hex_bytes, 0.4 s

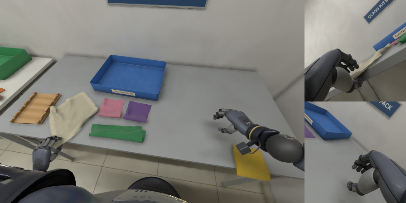R 297 493 260, -15 94 31, -19 -34 92, 36, tips 15 22 125, 21 72 125, 4 72 125, -13 73 122, -28 75 109. L -484 636 225, -2 53 85, 1 85 -53, 27, tips 15 -27 124, 21 -68 125, 4 -70 125, -13 -68 122, -27 -71 110. Base. Head 10 52. Camera 642, 0 79 61, 100 0 0

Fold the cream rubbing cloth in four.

800800800800800800A188008008008008008008008008008008008008008008008007F47EA800800800CBF8017DF80A80083880480183F8048008288007FF82A800800800800800800
